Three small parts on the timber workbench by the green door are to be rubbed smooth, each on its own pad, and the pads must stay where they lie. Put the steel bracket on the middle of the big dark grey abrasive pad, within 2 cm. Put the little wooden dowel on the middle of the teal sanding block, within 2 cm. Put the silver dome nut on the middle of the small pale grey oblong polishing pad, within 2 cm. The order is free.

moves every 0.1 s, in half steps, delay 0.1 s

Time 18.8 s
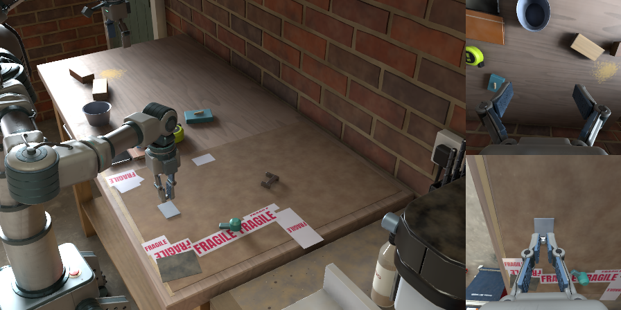C534 R456701504500600500583500555011e404640442 L406656642500600500441500581096e338613685

R500516500
R502534499499500498500
R502534499
R499524498
R497510499
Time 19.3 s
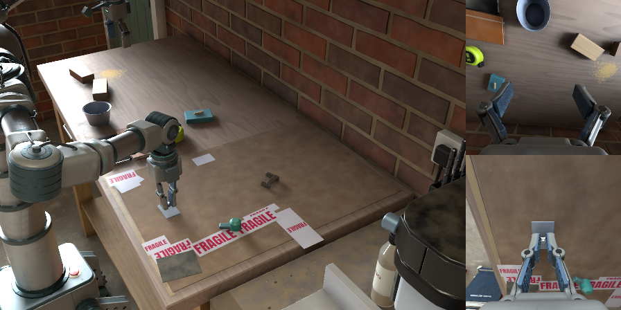C534 R456708503500600499583500556011e405639442 L406656642500600500441500581096e338613685

R496500500500500500510
R497494502
R498490501
hold
hold
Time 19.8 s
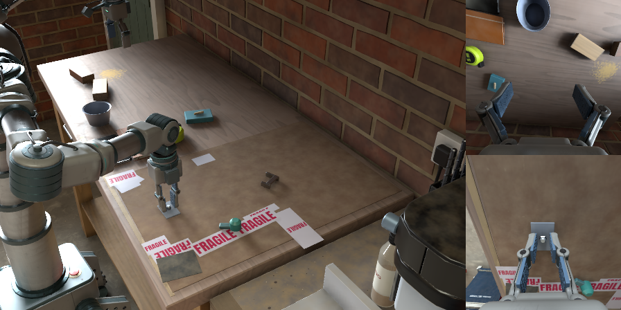C534 R456708503500600499583500556021e405639443 L406656642500600500441500581096e338612685

hold
R496470500502500499515
R499440503502502499500
R511424507500514500500
R526424512498528501500
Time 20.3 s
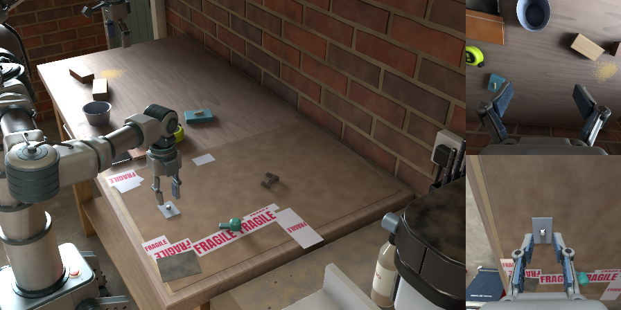C534 R457700504501600500584499554036e404639442 L406656642500600500441500581096e338612685

R547440521498534501500
R566462528500538500500
R575480532499538498500
R578490533499538498500
R578496533499538498500
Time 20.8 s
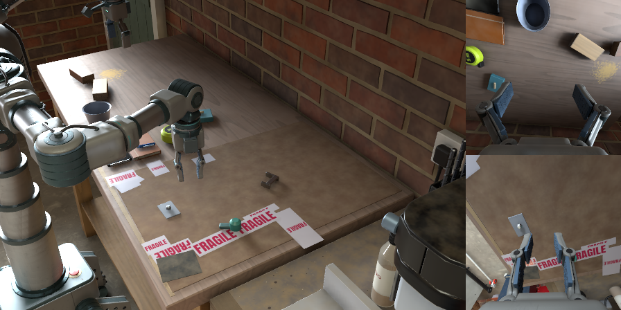C534 R473689510500600500597500523036e416636450 L406656642500600500441500581096e338612685

R578496533499538498500
R578496533501538497500e558482559 Le505500497
R579496532501538497500
R579494532501538497500
R578496533501538497500
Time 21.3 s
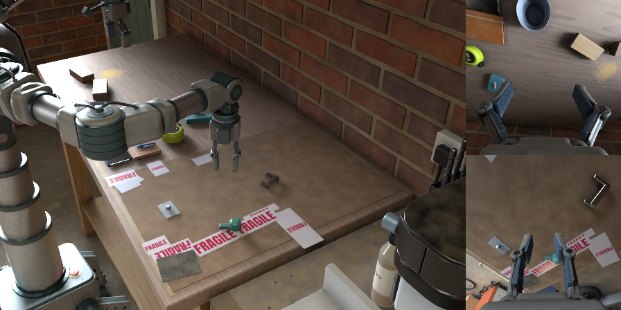C534 R495689520499600500599501487036e432631465 L406656642500600500441500581096e338612685

R579496532498538497500
R579500532498538497500
R578510533501538497500
R571520530501536497500
R553528522498530497500
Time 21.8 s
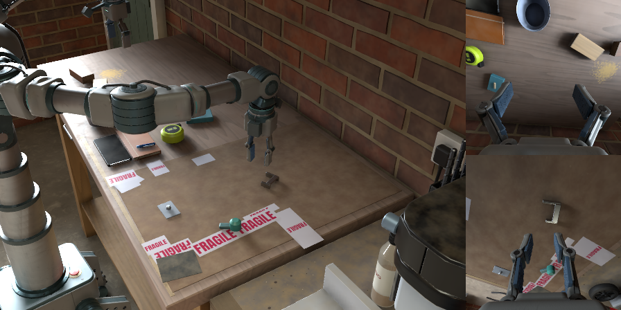C534 R517691529499600501588501453036e445630487 L406656642500600500441500581096e338612685

R533530513498524497500
R515518505
hold
hold
hold
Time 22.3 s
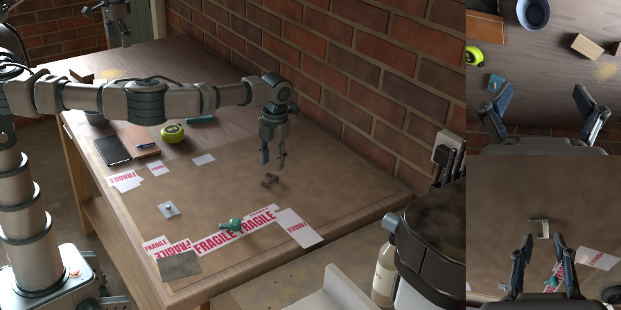C534 R524696532500600500581500441036e449633499 L406656642500600500441500581096e338612685

hold
R501518497
R502540496
R501544497
R499538498
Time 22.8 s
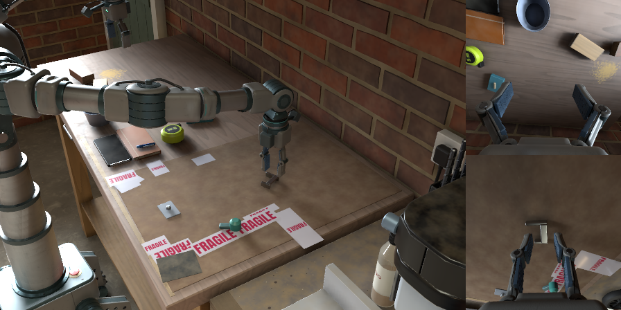C534 R524702531500600500581500441036e450636501 L406656642500600500441500581096e338612685

R497528499
R496520500
R496508500
hold
hold
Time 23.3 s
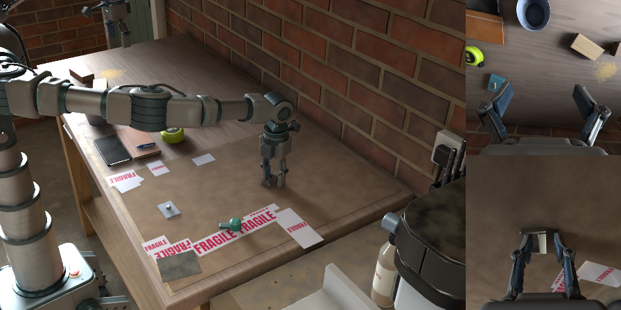C534 R525709531500600500581500441036e450640503 L406656642500600500441500581096e338612685

R494494501499500498464
hold
R496496500
hold
hold
